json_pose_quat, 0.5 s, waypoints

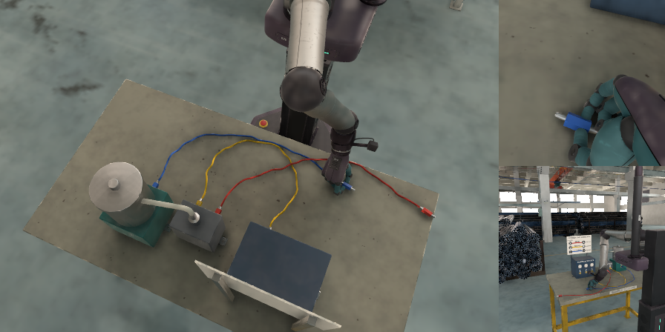R 360 290 -2, -1 41 -91, 98 -19 -10, 2, tips 18 35 106, 19 60 106, 7 44 65, -10 41 58, -21 40 52. Base. Camera 904 217 1209, -37 -19 -91, -40 91 -3
{"arm": {"position": [0.360, 0.290, -0.002], "rotation": [0.169, -0.762, -0.612, -0.128], "gripper": 0.002, "thumb": [0.018, 0.035, 0.106], "index": [0.019, 0.060, 0.106], "middle": [0.007, 0.044, 0.065], "ring": [-0.010, 0.041, 0.058], "little": [-0.021, 0.040, 0.052]}, "base": [0.000, 0.000, 0.000]}

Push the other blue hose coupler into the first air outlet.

{"arm": {"position": [0.411, 0.287, 0.064], "rotation": [0.139, -0.850, -0.483, -0.160], "gripper": 0.000, "thumb": [0.019, 0.046, 0.100], "index": [0.021, 0.048, 0.101], "middle": [0.007, 0.045, 0.062], "ring": [-0.010, 0.042, 0.056], "little": [-0.021, 0.041, 0.051]}}
